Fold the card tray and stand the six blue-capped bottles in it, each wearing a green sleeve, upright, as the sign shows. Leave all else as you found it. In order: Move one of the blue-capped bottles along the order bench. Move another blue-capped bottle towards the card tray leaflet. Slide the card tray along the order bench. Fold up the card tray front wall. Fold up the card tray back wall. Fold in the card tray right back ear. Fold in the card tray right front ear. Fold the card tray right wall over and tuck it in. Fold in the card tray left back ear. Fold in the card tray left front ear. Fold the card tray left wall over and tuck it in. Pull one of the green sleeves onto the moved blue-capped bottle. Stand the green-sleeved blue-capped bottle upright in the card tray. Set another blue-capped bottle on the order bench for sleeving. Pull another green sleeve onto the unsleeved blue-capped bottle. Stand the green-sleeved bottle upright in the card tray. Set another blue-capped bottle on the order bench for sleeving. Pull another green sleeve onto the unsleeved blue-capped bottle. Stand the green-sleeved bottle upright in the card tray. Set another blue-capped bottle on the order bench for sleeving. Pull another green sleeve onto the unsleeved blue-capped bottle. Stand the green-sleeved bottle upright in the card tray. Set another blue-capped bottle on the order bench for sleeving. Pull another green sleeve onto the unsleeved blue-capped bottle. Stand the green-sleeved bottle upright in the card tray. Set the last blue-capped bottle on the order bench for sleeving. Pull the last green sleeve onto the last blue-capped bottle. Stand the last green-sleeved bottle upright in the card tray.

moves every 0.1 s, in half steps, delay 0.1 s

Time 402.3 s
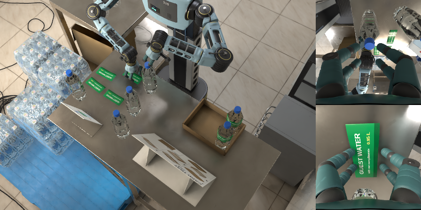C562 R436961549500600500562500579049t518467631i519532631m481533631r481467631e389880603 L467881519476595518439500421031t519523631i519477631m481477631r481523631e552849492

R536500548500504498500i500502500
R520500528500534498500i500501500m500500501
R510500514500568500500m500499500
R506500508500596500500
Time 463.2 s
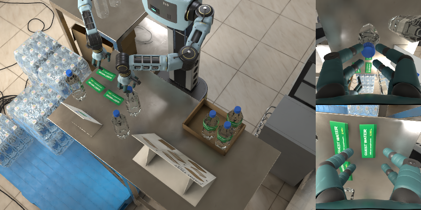C562 R391934553500600500555500583056t519464631i519536632m481536631r481464631e376862627 L437894485500600500439500421015t519518629i519487628m481486627r481514628e513847495

L504532502
Li500494501r500506501
hold
L502502502t500496500i500505500m500505500r500495500
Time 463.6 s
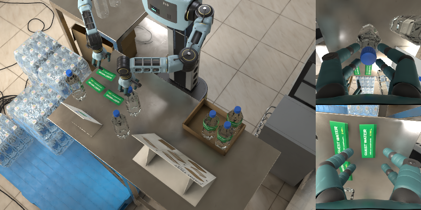C562 R391934554500600500555500583056t519464631i519536632m481536631r481464631e376862627 L437899485500600500439500421033t519525631i519476631m481476631r481524631e513850495

Li500505500r500495500
Lt500496500i500505500m500505500r500495500
Lt500496500i500505500m500505500r500495500
Lt500496500i500505500m500505500r500495500
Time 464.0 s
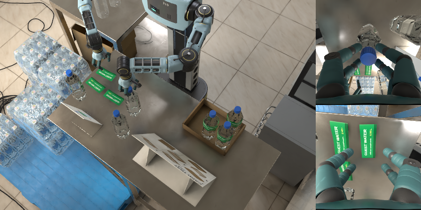C562 R391934554500600500555500583056t519464631i519536632m481536631r481464631e376862627 L437899485500600500439500421024t519521631i519480631m481481631r481520631e513850495

Lt500496500i500505500m500505500r500495500
Lt500496500i500505500m500505500r500495500
Lt500496500i500505500m500505500r500495500
Lt500496500i500505500m500505500r500495500
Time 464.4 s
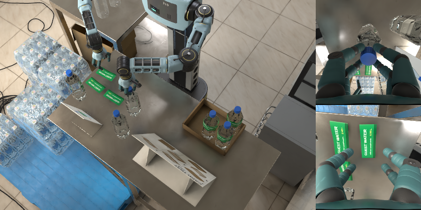C562 R391934554500600500555500583056t519464631i519536632m481536631r481464631e376862627 L437899485500600500439500421013t519516631i519486631m481486631r481514631e513850495

Lt500496500i500505500m500500499r500501500
L504500500t500496500i500500499m500499499
Lt500495498i500509496m500510496r500489496
Lt500486493i500524487m500526487r500474487
Lt500480488i500533479m500535479r500465478
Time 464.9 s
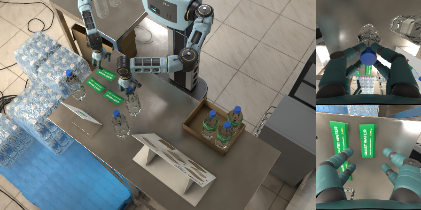C562 R391934554500600500555500583056t519464631i519536632m481536631r481464631e376862627 L437899485500600500439500421006t519511631i519489631m481487631r481513631e513850495

hold
Lt499482490i500531478m500532478r500466477
hold
Li500531478r500465476
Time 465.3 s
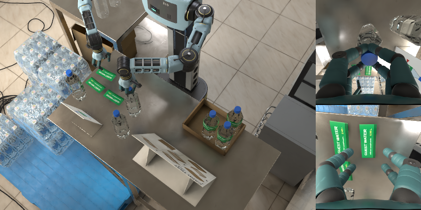C562 R391934554500600500555500583056t519464631i519536632m481536631r481464631e376862627 L437899485500600500439500421000t520505627i519494629m481494629r481510630e513850495

Li500532477m500532477r500464475
Lt498483490i500532476m500532476
Li500533475m500533475r500463473
Lt498482489
Li500534474m500534474r500462472
Lt498481488i500535473m500535473r500461471
Li500535472m500535472r500461470
L502496502t498480487i500536470m500536470r500460468
L502486502m500537470r500459468
L502476502t498479486i500537469m500537469r500459467
L502466502t498478485i500538467m500538467r500458465
L506460506
L518462526
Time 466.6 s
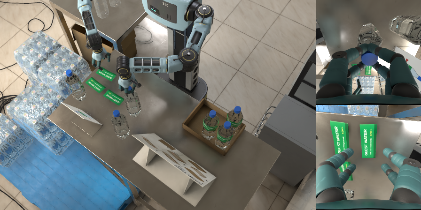C562 R391934553500600500555499583056t519464631i519536632m481536631r481464631e376862627 L437897485500600500439500421000t520505627i519494629m481495629r481510630e513849495

L532460548
L550468576
L562474596
L572484612500498498500
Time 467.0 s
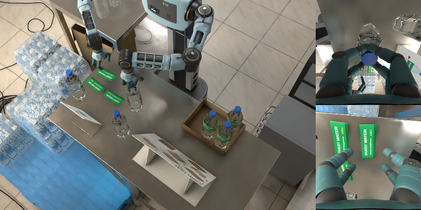C562 R391934553500600500555499583056t519464631i519536632m481536631r481464631e376862627 L441892492499600500439499421000t520505627i519494629m481495629r481510630e517848494

L578490620
L578496622
L576500620
L568506608
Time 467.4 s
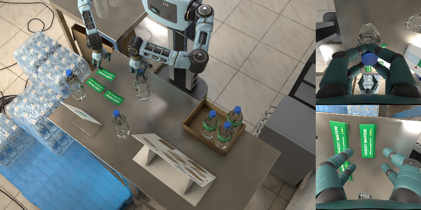C562 R391934553500600500555500583056t519464631i519536632m481536631r481464631e376862627 L452892510499600499439499420000t520505627i519494629m481495629r481510630e525849492

L558512590
L540520560
L522528534
L510526514
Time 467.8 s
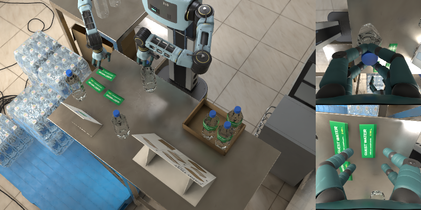C562 R391934554500600500555500583056t519464631i519536632m481536631r481464631e376862627 L460895523500600499439499420000t520505627i519494629m481495629r481510630e528850491

L504520506
L504512504
L504508504
L504504504
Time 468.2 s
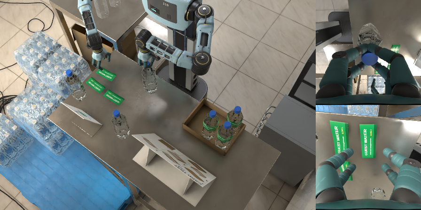C562 R391934553500600500555499583056t519464631i519536632m481536631r481464631e376862627 L460899524500600500439500420000t520504627i519494629m481496629r481509630e529852491

hold
hold
hold
L502494500
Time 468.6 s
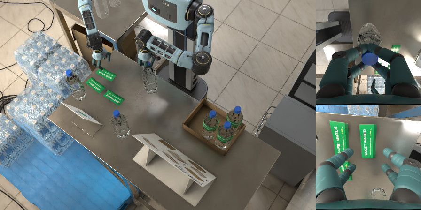C562 R391934554500600500555500583056t519464631i519536632m481536631r481464631e376862627 L461899524500600500439500420000t520504627i519494629m481496629r481509630e529853491

L502494502
L502494502
hold
hold
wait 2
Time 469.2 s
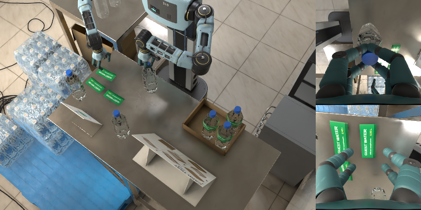C562 R391934553500600500555500583056t519464631i519536632m481536631r481464631e376862627 L461899524500600500439500420000t520504627i519494629m481496629r481509630e529853491

Lt498479485i500537467
Lt499480485m500536468
L502498502t499485488i500532473m500531474r500463471
Lt498500498i500512491m500512491r500482489
Lt498517504i500488501m500488501r500506499
L504498502t498521505i500479503m500480503r500514501
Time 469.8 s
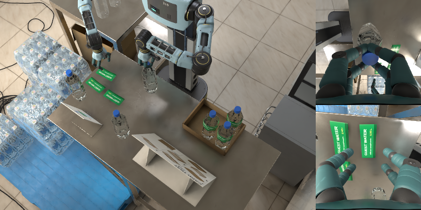C562 R391934554500600500555500583056t519464631i519536632m481536631r481464631e376862627 L460899524500600500439500420000t521505626i519494629m481497628r481510630e529853491

Lt498523505i500477503m500478503r500515501
Lt498518504i500486502m500485502r500511501
Lt497513502i500496500m500495500r500506500
Lt498505501i500502500m500502500r500499500
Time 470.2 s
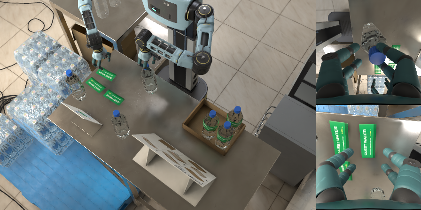C562 R391934554500600500555500583056t519464631i519536632m481536631r481464631e376862627 L461898524500600500440500420034t521524630i519474631m481477631r481526631e529853491

Lt498494498i500511497m500512497r500487497
Lt498483495i500523492m500523492r500473491
Lt498477491i500533484m500532484r500464483
Lt499484494i500523489m500521490r500474488
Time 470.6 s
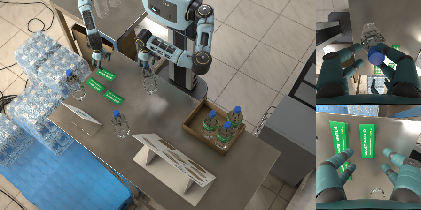C562 R391934554500600500555500583056t519464631i519536632m481536631r481464631e376862627 L461899524500600500440500420020t520519629i519483629m481486628r481518630e529853491

Lt499493499i500509497m500508498r500489496
Lt499497501i500503500m500501501r500495499
Lt499500502i500500502m500498503r500499501
Lt499501501i500497502m500495503r500501501
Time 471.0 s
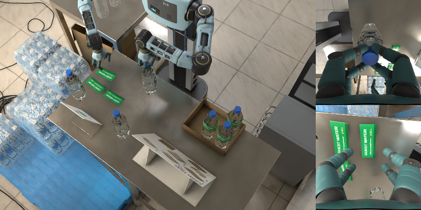C562 R391934554500600500555500583056t519464631i519536632m481536631r481464631e376862627 L461899524500600500439500420005t520513628i519492627m481496626r481509628e529853491

Lt499502501i500496502m500494503r500503501
Lt499503501i500494502m500493502r500504501
Lt499500501i500497502m500497502r500502501
Lt499500501i500498501m500497501r500502501
